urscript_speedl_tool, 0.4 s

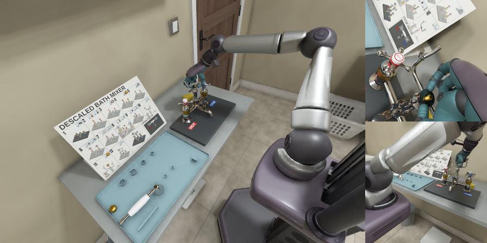R 19 505 745, 0 100 0, -100 0 -1, 12, tips 17 28 107, 17 65 108, 6 45 63, -10 42 56, -22 41 51. Base. Camera 1504, -6 71 71, 100 9 0

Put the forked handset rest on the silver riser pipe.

speedl(in_tool([-0.001, -0.001, -0.001, 0.00, 0.00, 0.00]), a=5)
rq_move(201)
set_thumb([0.002, -0.023, 0.003])
set_index([-0.004, 0.029, 0.008])
set_middle([0.000, 0.000, 0.000])
set_ring([0.001, -0.003, 0.000])
set_little([0.000, 0.000, 0.000])
set_base([0.000, 0.000, 0.000])
